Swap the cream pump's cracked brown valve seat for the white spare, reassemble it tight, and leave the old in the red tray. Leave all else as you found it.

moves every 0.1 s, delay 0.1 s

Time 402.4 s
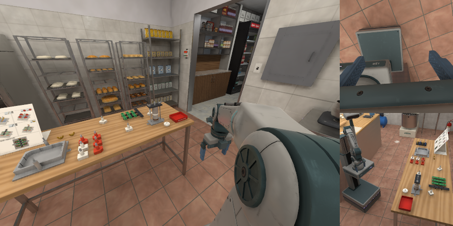C528 R553612350501600500596499527110e530530268

hold
B501500496
B505500487
B511500474
B517499461
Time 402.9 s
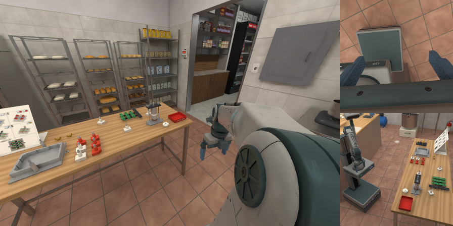C528 R553612350501600500596499527110e531530268

B521499449
R501500500 B525499441
B528498434
B531498428
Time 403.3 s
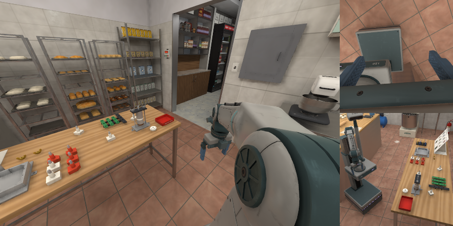C528 R553612350501600500596499527110e531530267

B532498424
B532498424
B532498424
R501500500 B531498428
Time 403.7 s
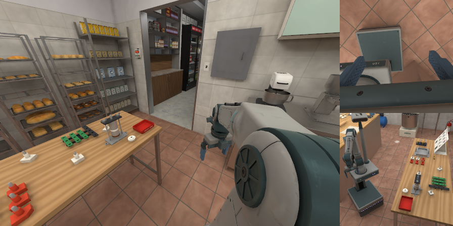C528 R553612350501600500596499527110e531530266

B528498434
B525498441
B521499451
R499500500 B517499462
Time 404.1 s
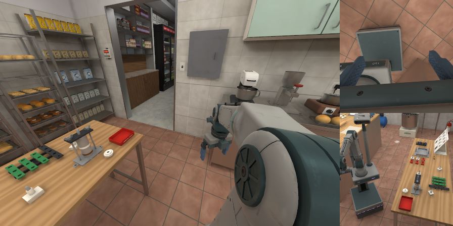C528 R553612350501600500596499527110e531530267

B511499474
B506499486
B503499500
R499500500 B505499514
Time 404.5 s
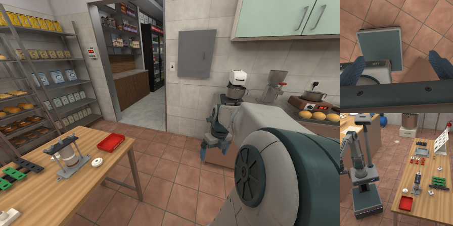C528 R553612350501600500596499527110e530530268

B511500529
R499500501 B518500544
B524501556
B527501566
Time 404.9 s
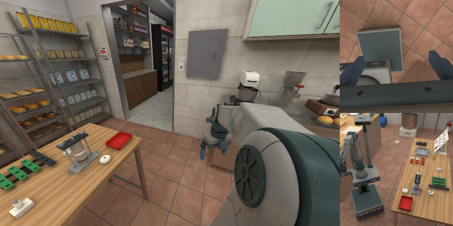C528 R552612350501600500596499527110e531530267

R499500500 B529502573
R499500500 B531502577
B532502577
B530502574
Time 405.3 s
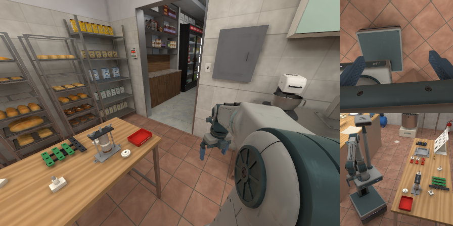C528 R552612350501600500596499527110e531530266

B527502568
B524502559
B520501547
B514501533
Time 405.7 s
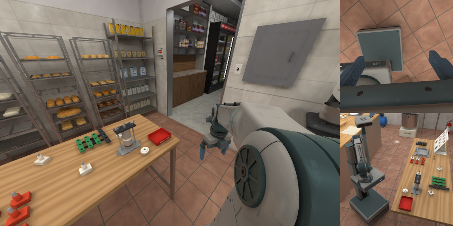C528 R552612350501600500596499527110e531530267

R501500499 B508501518
hold
hold
R501499499
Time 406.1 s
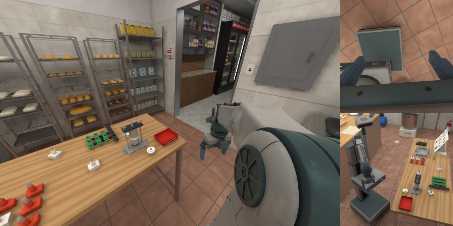C528 R552612350501600500596499527110e530530268

hold
hold
hold
hold
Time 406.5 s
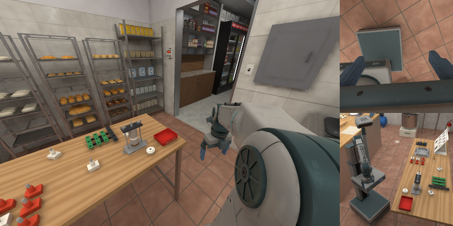C528 R553612350501600500596499527110e530530268

R500496500e500496500
R500490500e500490500
R500483500e500483500
R500477500e500480499
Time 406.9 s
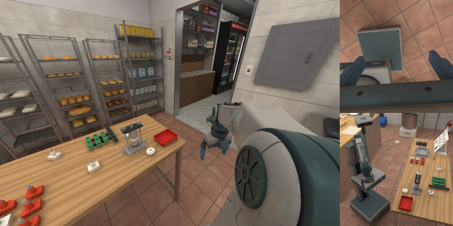C528 R553612350501600500596499527110e531531268

R500474500e500479498
R500477500e500479499
R500479500e500479500
R500480500e500479501
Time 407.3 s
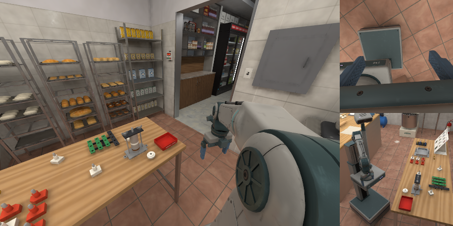C528 R553610350501600500596499527110e531531267

R500479500e500479500
R500480500e500479500
R500480500e500479500
R500482500e500479501
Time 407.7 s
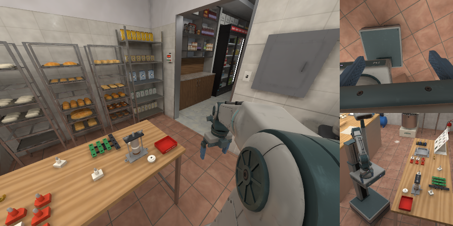C528 R553611350501600500596499527110e531531267

R500486500e500480502
hold
hold
hold
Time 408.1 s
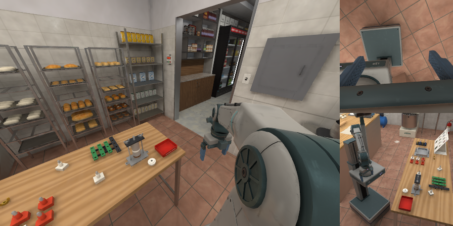C528 R553613350501600500596499527110e531530268

hold
hold
R490500503500502500460
R478500507500504500460
R465501512500506500460
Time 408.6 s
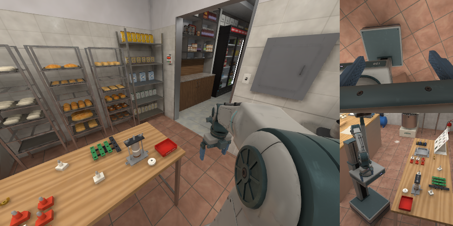C528 R551612350501600500596499526102e530530268

R455502516500508500471
R449502517500509500500
R447502517500510500500
R447502517500510501500
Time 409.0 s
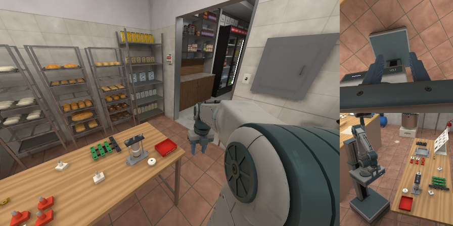C528 R533613356501600500599499515042e529529272

R448502518500509501500
R448502518500509500500
R448502518500509500500
R447502518500509501500
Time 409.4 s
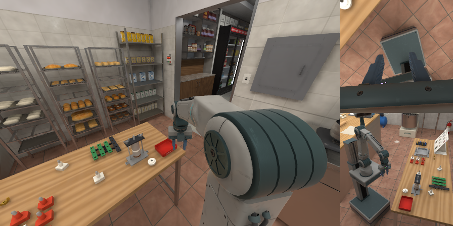C528 R513614363501600500600499503042e525530282

R448502517500510501500
R448502517500510501500
R448502518500509500500
R448502518500509500500
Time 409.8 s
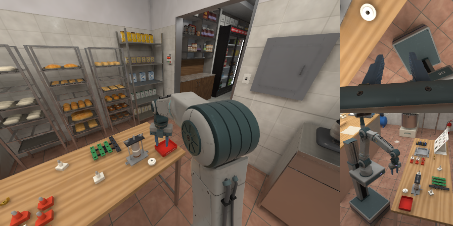C528 R490614371501600500599499488042e518532294

R448502518501510501500
R448502517501509501500
R448502517500509500500
R448502518500509500500
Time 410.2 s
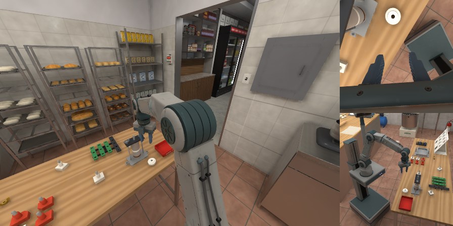C528 R467615379500600500597500474042e507537306

R448502518500509501500
R449502517500509501500
R451502517500509500500
R460502513501507500500
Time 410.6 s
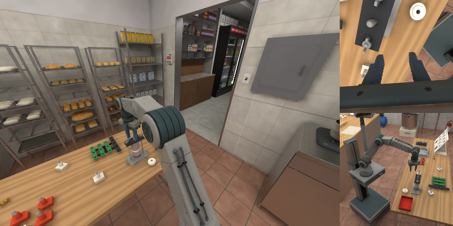C528 R441616388500600499591500459042e493548318

R473501509501505501500
R488500504
R497500502
R500500500500500500500
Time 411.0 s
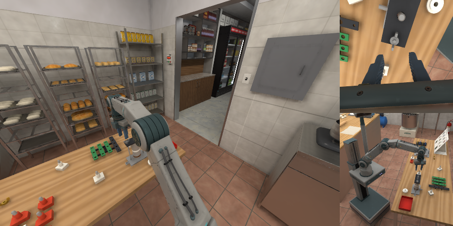C528 R429617392500600500588500452042e484556324

hold
R500501501
R503507506
R505516510
R505523509
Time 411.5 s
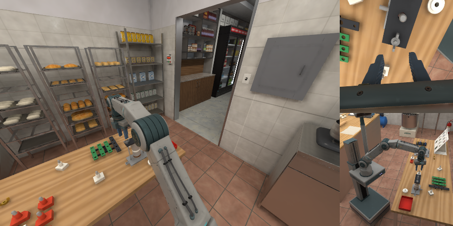C528 R429618394500600500588500452042e484557325

R503525505
R501522502
R501518500500499500500
R500510500
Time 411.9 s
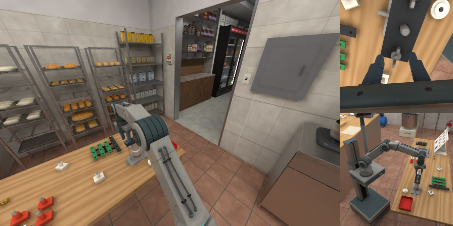C528 R430628396500600500588500452042e484559327

R500503500
hold
R500499500500500500488
hold
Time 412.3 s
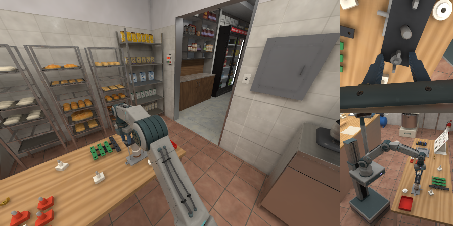C528 R430631396500600500588500453042e484559327

R500500500
hold
R500500500500500500470
hold
hold
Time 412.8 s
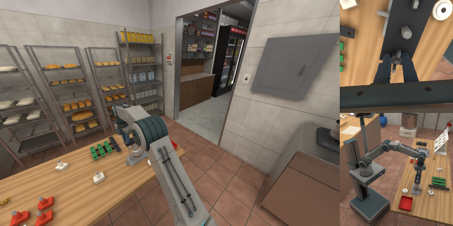C528 R430631396500600500588500453017e483559327

hold
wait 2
R501500500500477500500
R501500500500454500500
R501500500500445501500
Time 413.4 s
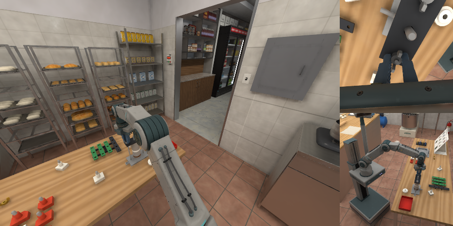C528 R430631396500600500596500474017e484559328

R501500500500444501500
R501500500500444501500
R501500499500444500500
R501500499500445500500
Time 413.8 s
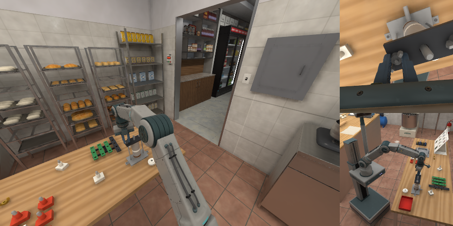C528 R430631396500600500584500554017e488559331

R501500499500449501525
R501500500500468500500
R501500500500488500500
hold
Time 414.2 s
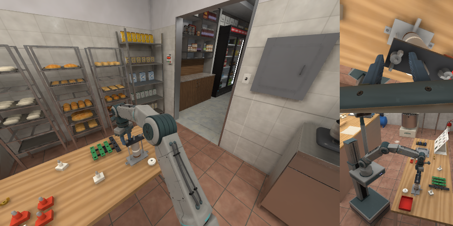C528 R430631396500600500540500592042e490560333

R497500499
R486499498
R475499495
R477500487
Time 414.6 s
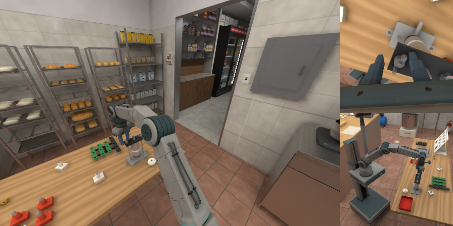C528 R426631395500600500539500592042e489561333

R486499478
R502498475
R516499477
R527499486
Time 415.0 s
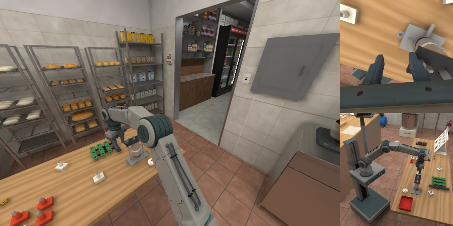C528 R423630387500600501539500592042e487559330

R530499496
R523499511
R513500522
R498501525
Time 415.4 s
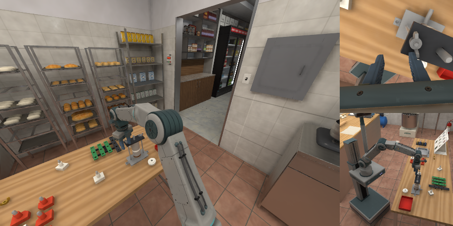C528 R433630388500600500539500592042e494553327

R486500523
R475500514
R470500504
R475500489
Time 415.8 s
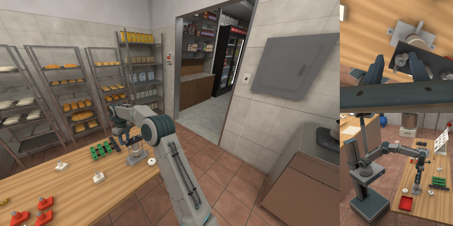C528 R426630395500600500539500592042e489560333

R486500478
R503499475
R516499477
R526499486
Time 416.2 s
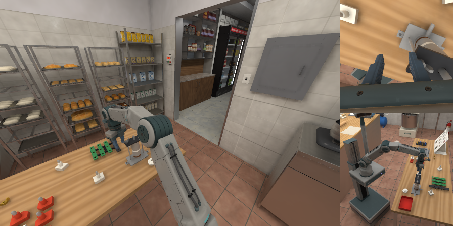C528 R423630387500600500539500592042e487559330

R530499496
R524499511
R514500522
R498500525
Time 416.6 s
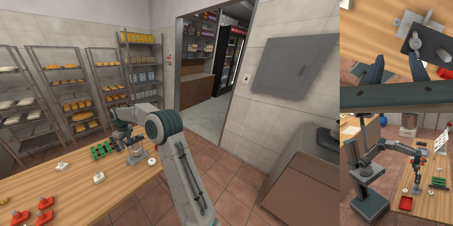C528 R433630387500600500539500592042e494552327

R485500523
R474500514
R470501503
R476500489
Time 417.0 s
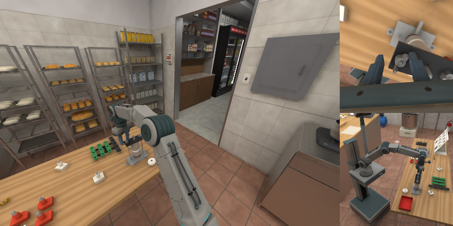C528 R426630395500600500539500592042e489560333

R486499478
R502499474
R515499476
R526499486
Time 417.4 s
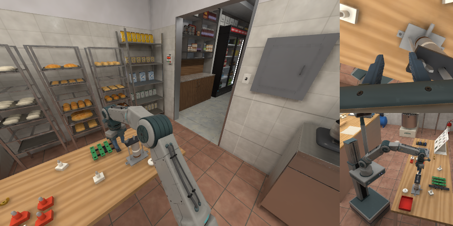C528 R423630387500600500539500592042e487559330

R530499497
R524499511
R514500521
R498501524
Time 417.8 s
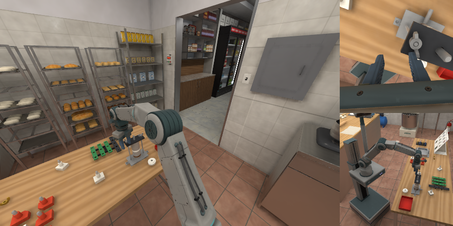C528 R433629388500600500539500592042e494552326

R486500521500500499491
R488501515500500500500
R496501509500500500494
R502500504
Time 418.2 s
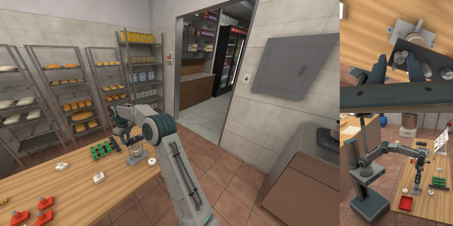C528 R430630395500600500539500592027e491559332

R501500501500500500473
R500500500
hold
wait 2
R500497500
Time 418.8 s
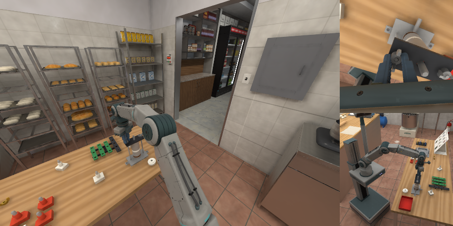C528 R430630396500600500539500592017e490560333

R500495500
R500495500
hold
hold
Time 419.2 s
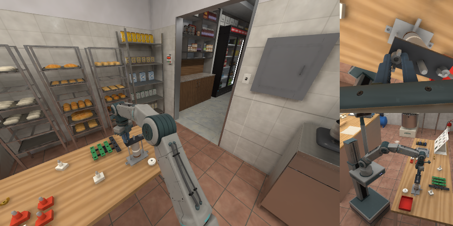C528 R431628396500600500539500592017e490560333

hold
R500491499
R501484496500502500500
R506485484500508500500
R512492471500514500500
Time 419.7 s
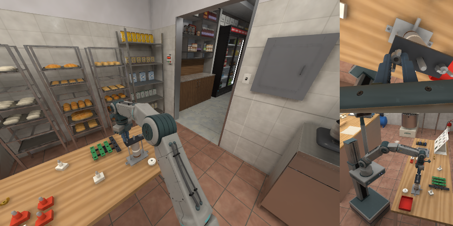C528 R431625395500600500540500592017e491559332

R517496458500520500500
R520500452500523500500
R518509456500521500500
R515519465499517499500
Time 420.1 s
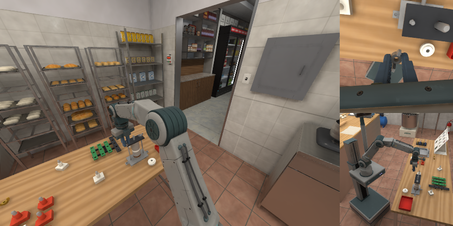C528 R436623382500600500560500580017e498546318

R508535480499510499500
R503548492
R501555499500501500500
R500556500e490514521
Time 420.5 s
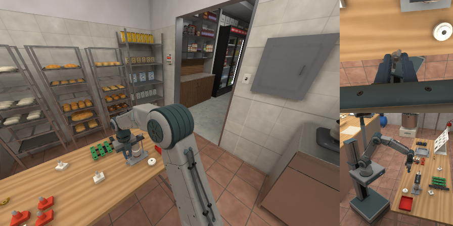C528 R441637369500600500575500566017e499543314

R500556500
R501554500
R500546500
R500537500
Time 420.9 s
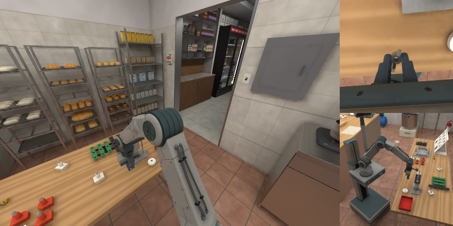C528 R441662369500600500576500565017e493550323

R500526500
R501517500
hold
R500502500500500500525
